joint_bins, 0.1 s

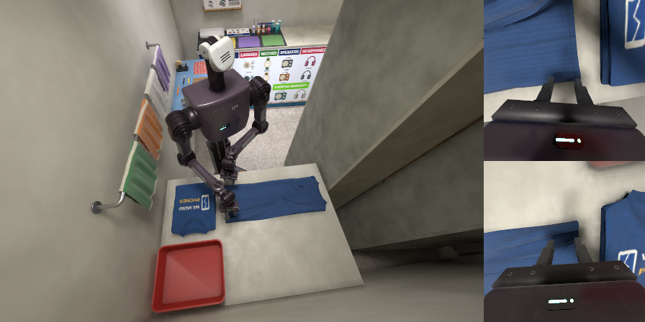R joints -11 9 -12 104 0 -85 43, 413 -205 103, 14 -7 -99, -49 -87 0, 40. L joints -1 9 -74 101 26 -83 7, 230 -101 102, 13 -11 -99, -66 -75 0, 41. Torso joints 915. Base. Camera 706 -288 1212, -44 27 -85, 54 84 -2

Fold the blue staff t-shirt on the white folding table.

128 128 128 128 128 128 128 92 128 128 128 128 128 128 128 94 128 124 120 131
